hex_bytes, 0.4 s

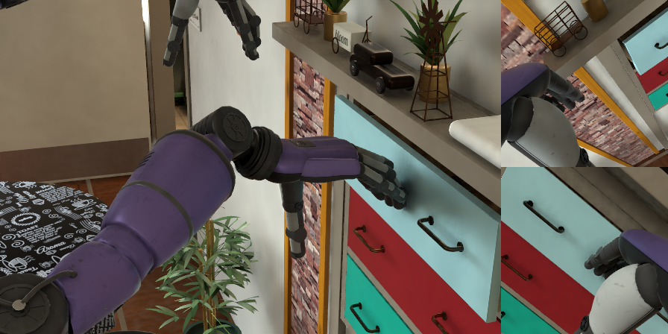R 164 675 1332, 35 92 16, 84 -38 39, 168, tips 26 -19 216, 37 182 218, 7 184 219, -22 184 213, -49 181 180. L -98 473 1802, 0 100 0, -96 0 -28, 168, tips 26 18 216, 37 -182 218, 7 -183 219, -22 -184 213, -49 -181 180. Camera 702, 0 39 92, 100 1 0

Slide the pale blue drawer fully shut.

7B39BB8CA8008008000008008008008008008008008008008008008008008008008007FF800800800800000800800800800800800800800800800800800800800800
